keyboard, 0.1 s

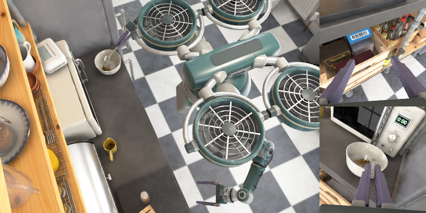R -215 1238 915, -68 34 -65, -73 -27 63, 8. L 204 1395 161, -78 61 14, 8 -13 99, 80. Camera 2260, 1 91 41, 100 -1 0

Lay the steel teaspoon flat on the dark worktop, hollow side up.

R> a1 s1 i3 q1 x8
